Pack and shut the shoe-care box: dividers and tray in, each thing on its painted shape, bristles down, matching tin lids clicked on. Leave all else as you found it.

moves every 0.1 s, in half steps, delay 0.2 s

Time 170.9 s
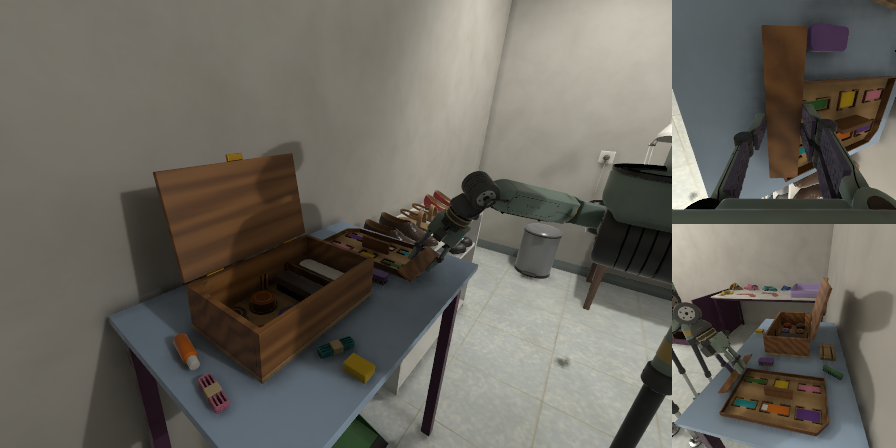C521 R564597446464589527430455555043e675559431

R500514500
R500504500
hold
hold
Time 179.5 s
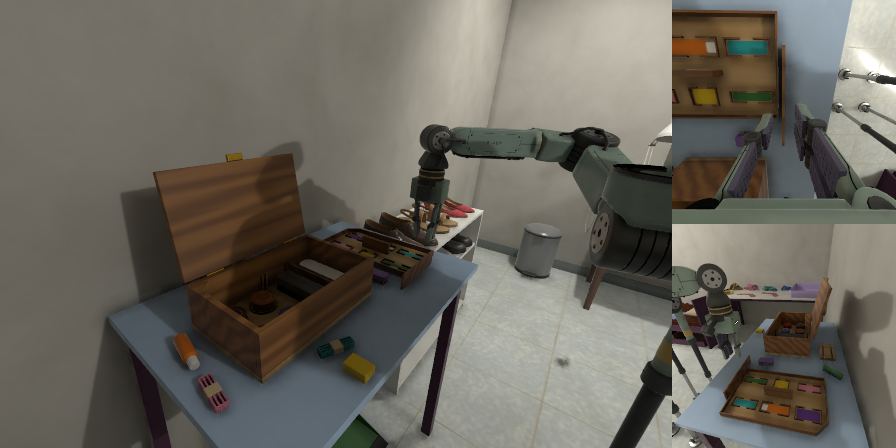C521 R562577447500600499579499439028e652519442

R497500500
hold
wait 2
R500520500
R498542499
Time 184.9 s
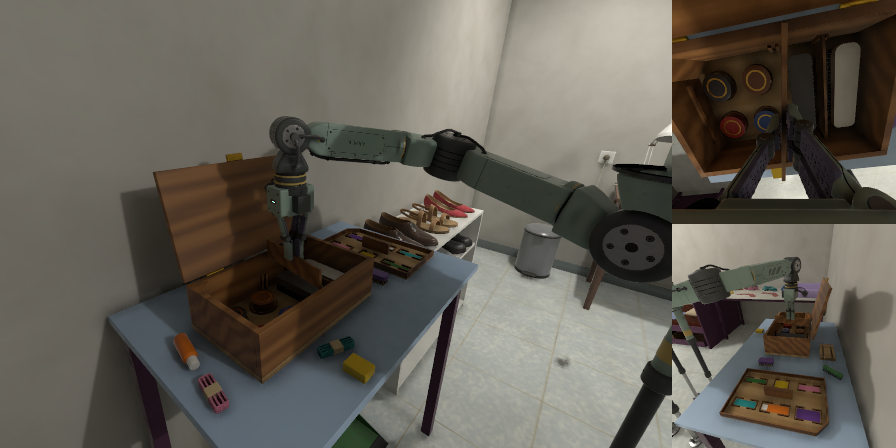C521 R478576404501600499571500570005e564524429

R500536500500484500500
R500530500500492500500
R500530500
R500534500
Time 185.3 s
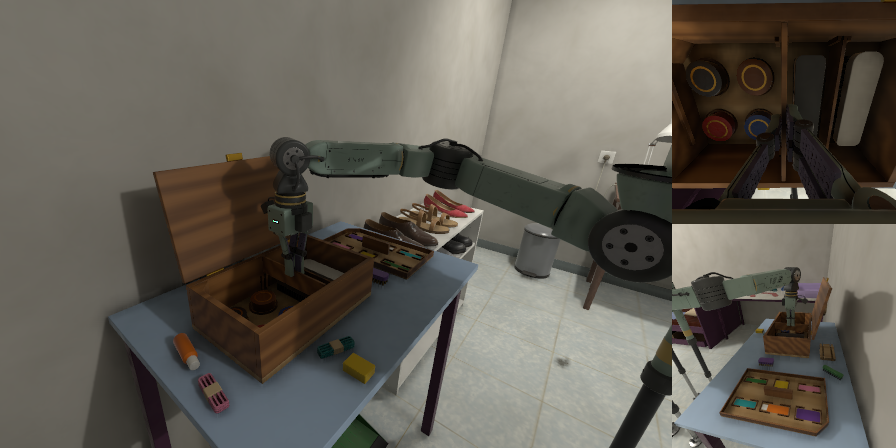C521 R478585404501600499561500579005e564529430

R502540501
R502538501
R502536501
R502522501
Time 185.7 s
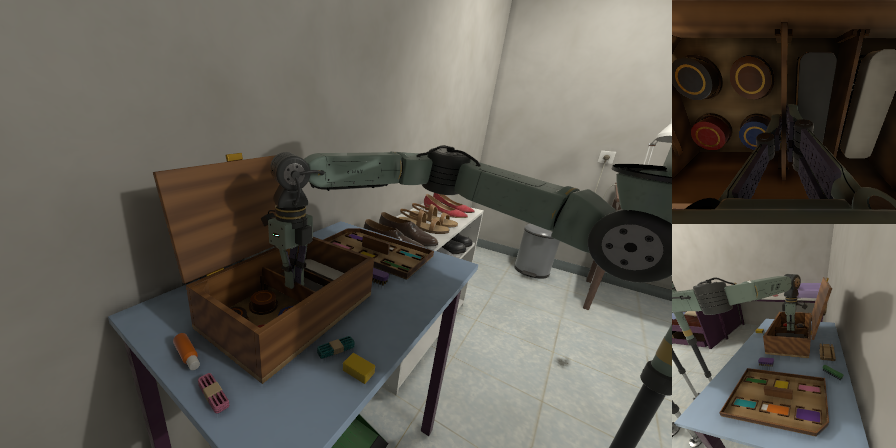C521 R478592404500600499561501579005e564533431

hold
hold
R500502503500500500510
R500502503500500500506
hold
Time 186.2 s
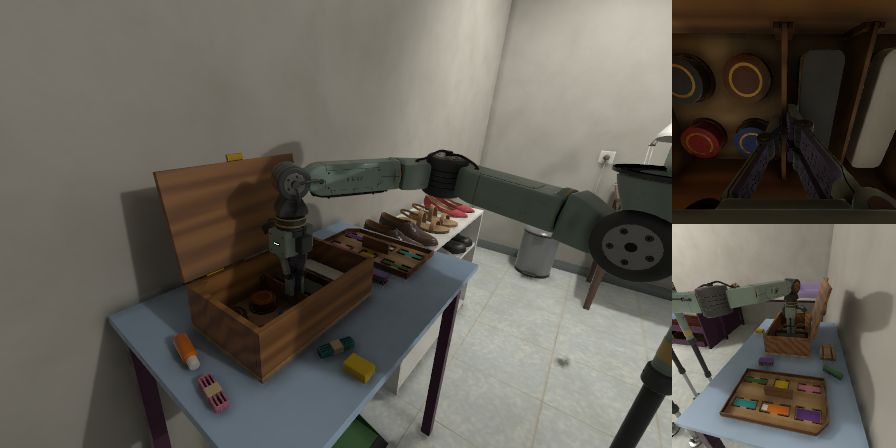C521 R478595404501600499561501579005e564534431

hold
hold
hold
R500472500e498494499
R503448503
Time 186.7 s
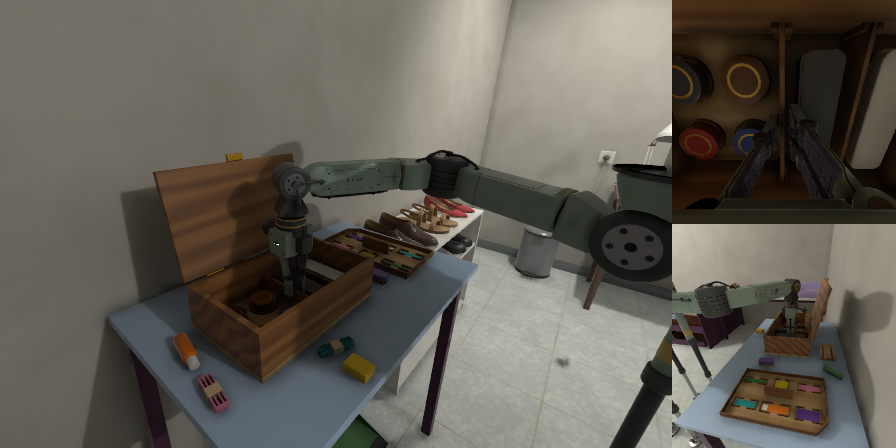C521 R478596404501600499561501579012e564534431

R514448517
R528458538501500498500
R545458562
R557458578500500500508
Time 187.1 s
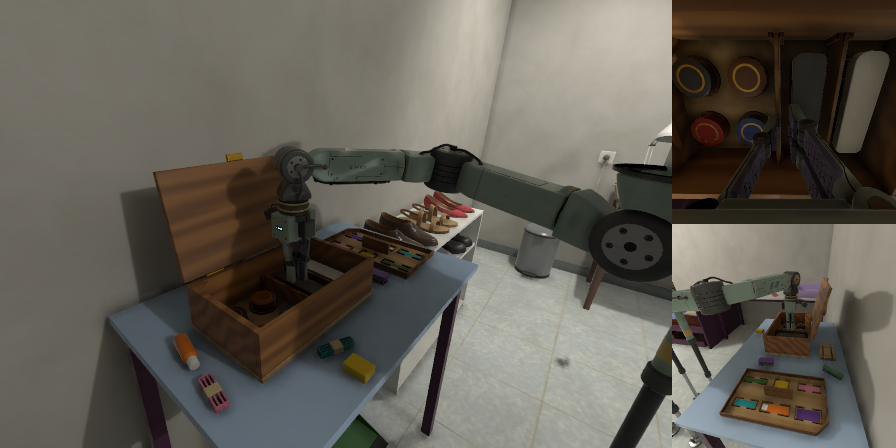C521 R481585409501600499561500579012e568530433

R565456590502500501500
R568462593501500498515
R570472597
R570484594500500500511
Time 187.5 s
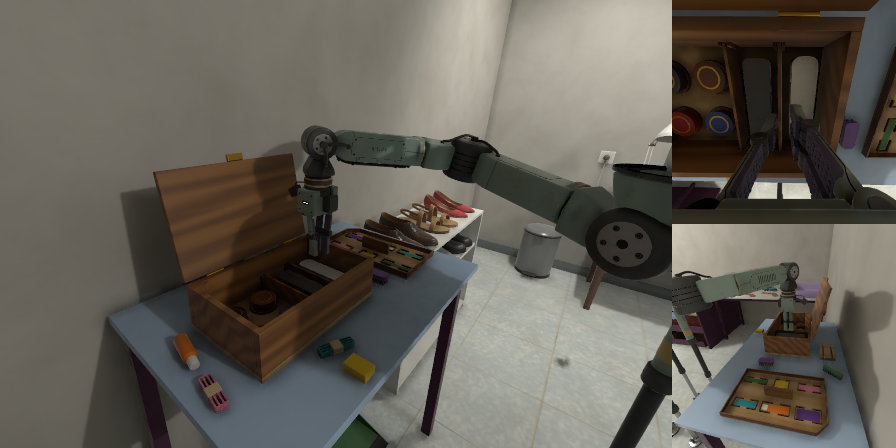C521 R495576427500600500561500579023e584525441

R571496598
R573506602
R571512598
R571516595e561520515
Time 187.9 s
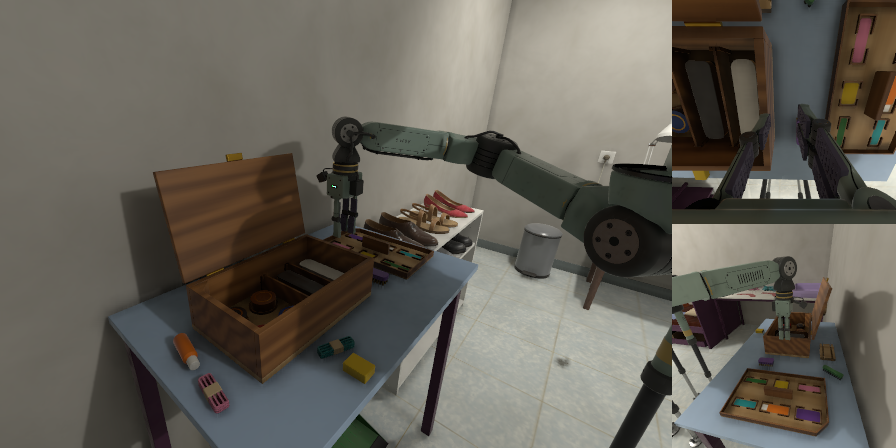C521 R511574449500600500561500579034e600525447

R570516597e556518511
R571518598
R566520588
R555520574
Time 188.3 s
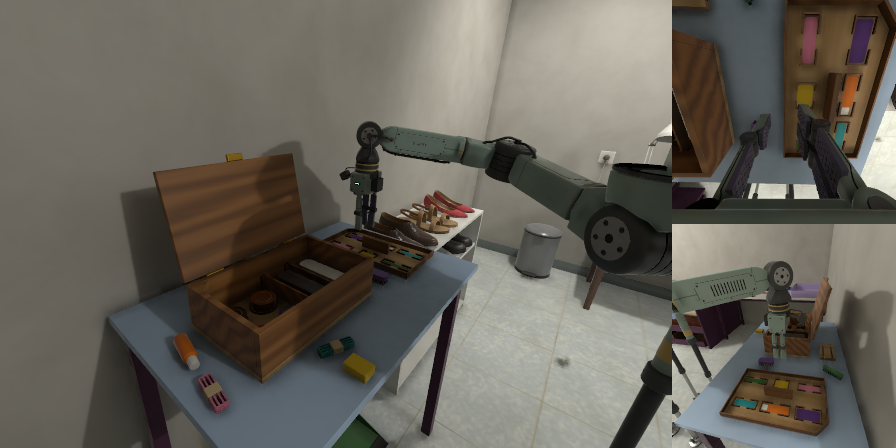C521 R526578470500600500561500579034e614528450

R538520554
R527518536
R513512519
R503504505
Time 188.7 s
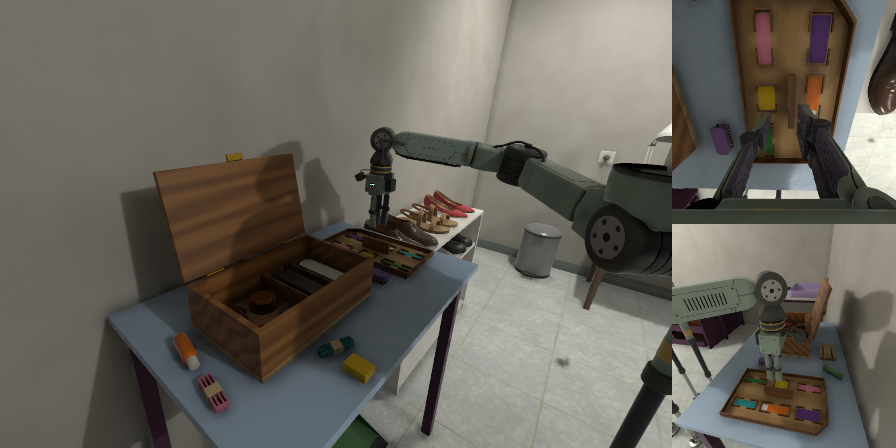C521 R535582482500600500561500579034e619530450

hold
hold
R499526502500502500500
R499552504
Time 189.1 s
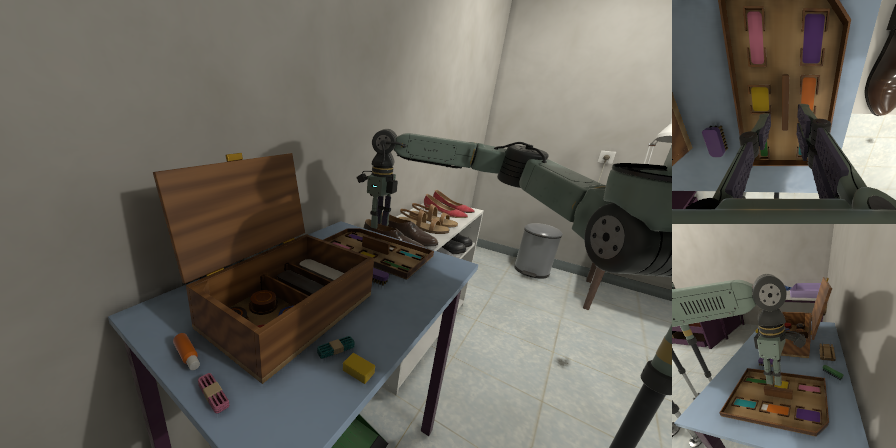C521 R536583483500600500561500579034e620531450

R499568504
R500568503
R500558500
R500544500
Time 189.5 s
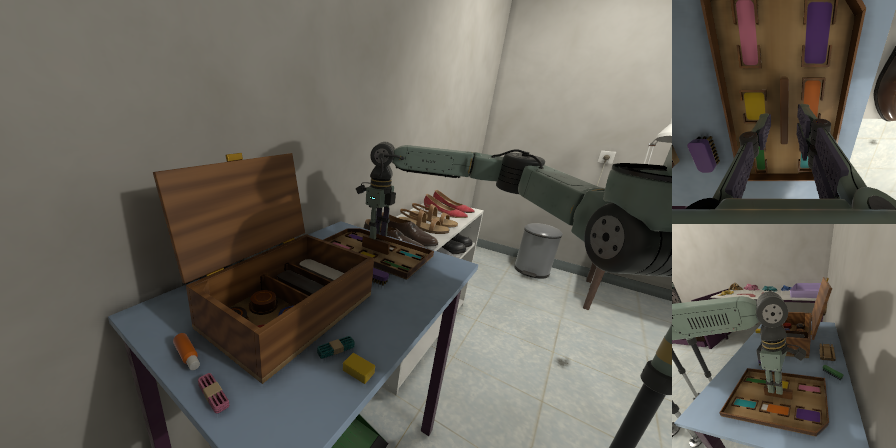C521 R536594484500600500562500578034e620535451

R500522500
hold
R500500500
R500500500500500500466
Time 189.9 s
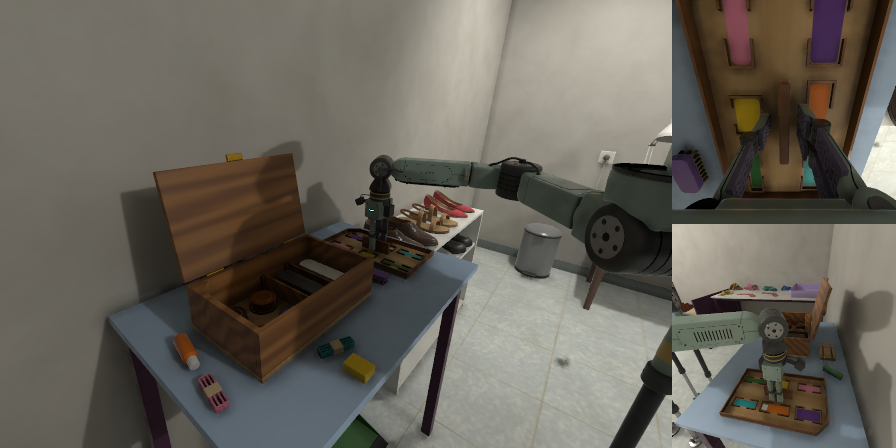C521 R536602484500600500562500578034e620540451

hold
hold
hold
hold
hold
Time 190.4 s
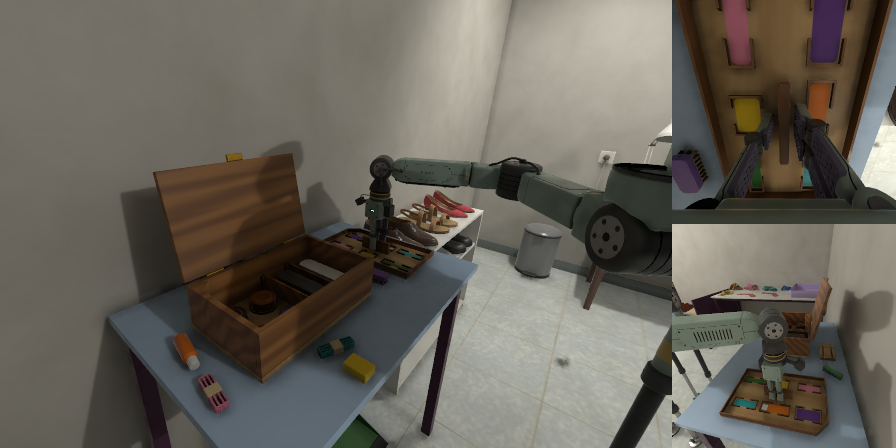C521 R536602484500600500562500578018e620540451

hold
hold
hold
hold
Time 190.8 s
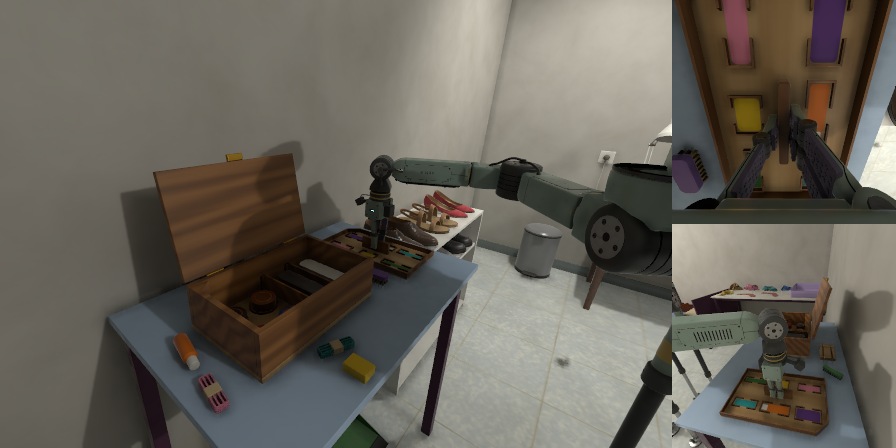C521 R536602484500600500562500579012e620540451

R500484500
R500468497500498500500
R502450489500490500500
R504438480500480500500
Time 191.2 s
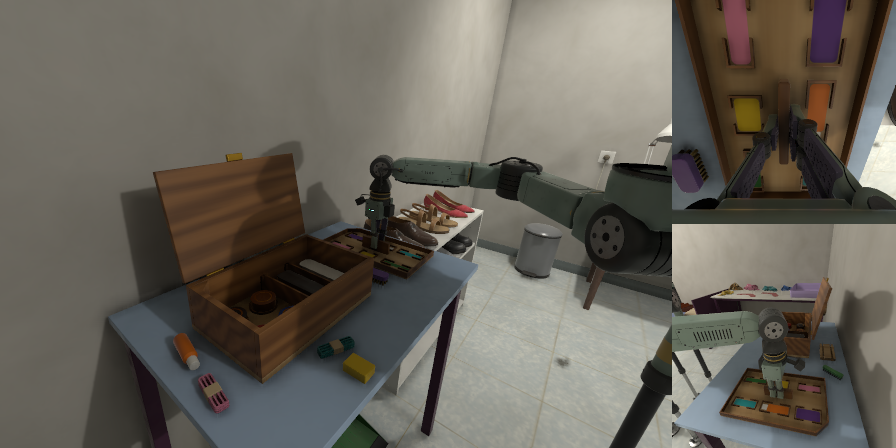C521 R536601484500600500562500578012e620539451

R505424470500470503500
R507416458499462502500
R506416453499456502500
R503422447499450502500e508476497
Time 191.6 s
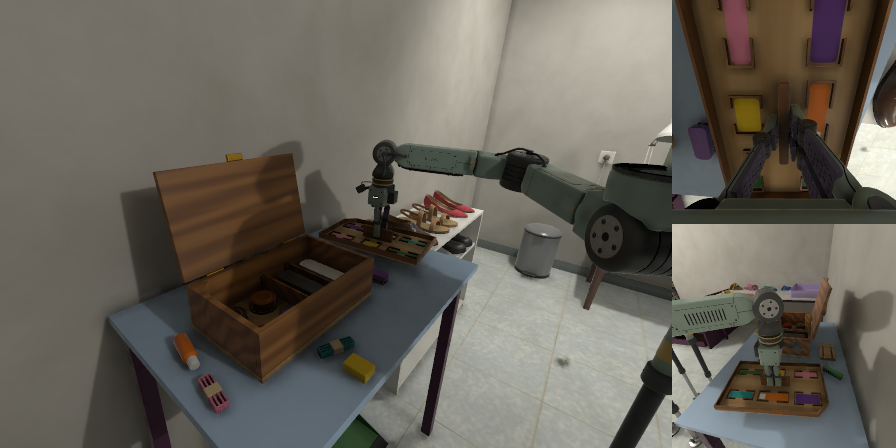C521 R537586479499600500546500589012e623531450

R500434439497444500500e505482497
R495450430498438499500e498478496
R487472423500434497500e492464493
R478490421500434497500e484470494
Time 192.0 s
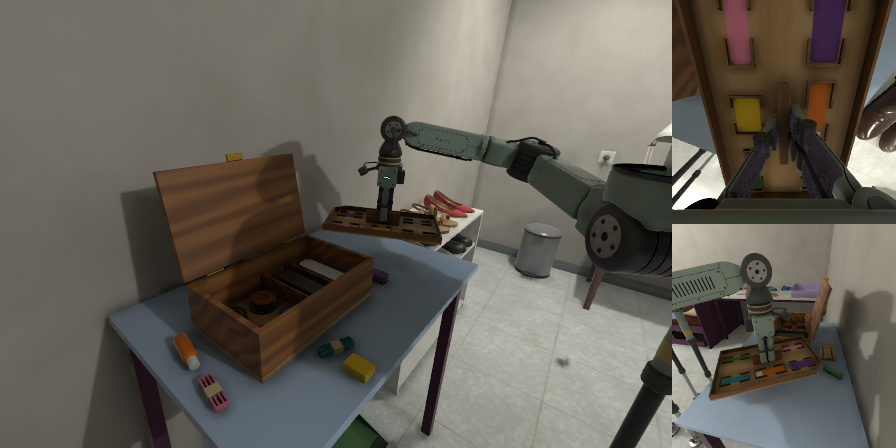C521 R537570466499600499508501600012e625525449

R463494421498436499500
R449496422498444499500
R434498430500458500500
R426500442500470500500
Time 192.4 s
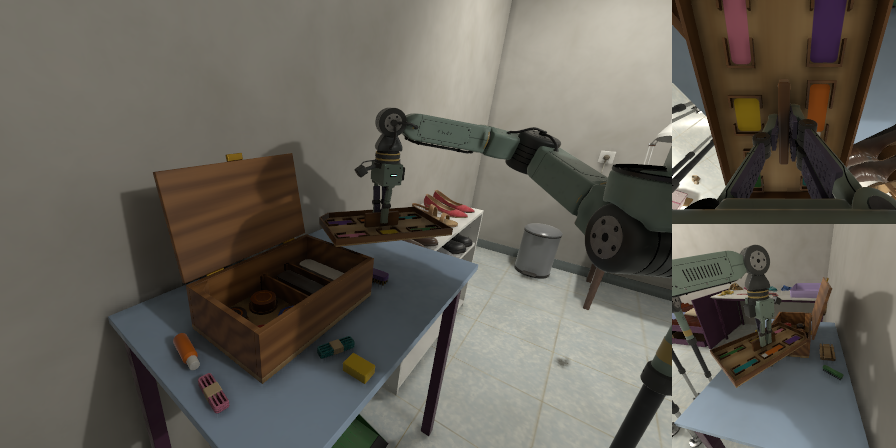C521 R531568449500600499460501592012e618522448

R422500444500476500500
R422500444502478501500
R422498444502478501500
R423498445502480501500
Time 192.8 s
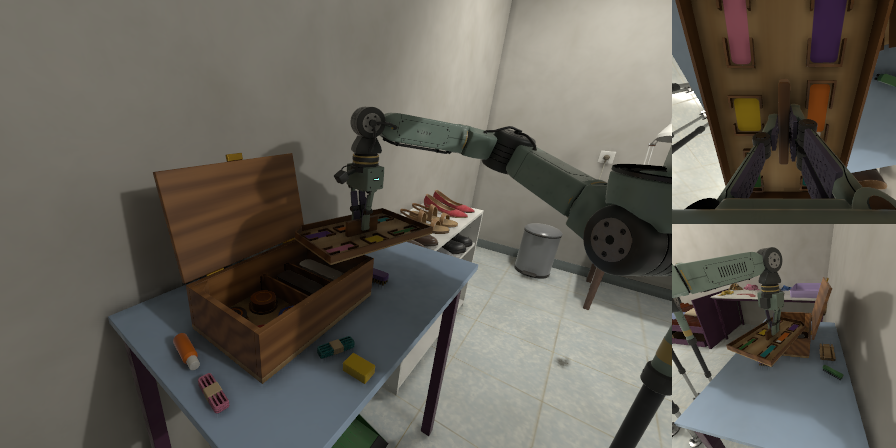C521 R517568437502600499442501581012e605521447

R426498442502480501500
R424498438500482503500
R427498435499484502500
R428502433499486502500
